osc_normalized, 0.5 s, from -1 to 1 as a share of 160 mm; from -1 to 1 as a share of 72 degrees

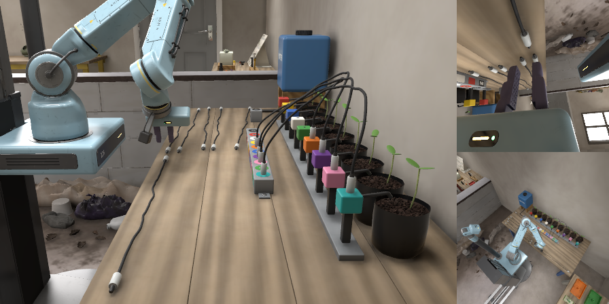R 354 -92 72, -2 46 -89, -100 -4 1, 19. Base. Camera 529 -1087 359, 0 95 -31, 100 0 -1

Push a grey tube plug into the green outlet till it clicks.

[-0.018, 0.025, -0.061, 0.007, 0.002, -0.014, 0.46, 0.000, 0.000, 0.000]
